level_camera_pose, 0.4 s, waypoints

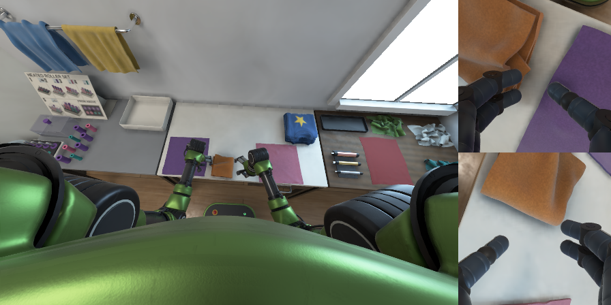R 64 864 295, -42 83 37, -34 -52 78, 53, tips 0 -36 145, 12 35 147, -12 34 147. L -141 899 324, 35 93 6, -91 36 -20, 26, tips 0 22 145, 12 -21 146, -12 -21 146. Base. Head 3 66. Camera 1730, 0 91 41, 100 0 0
R516716324458583537466448578053t500500500i500500500m500500500 L465725331535593506409536480026t500500500i500500500m500500500 B500500500 E500500

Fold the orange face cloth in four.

R511719325455582536492456589053i500499500 L466729330528596506407529478026
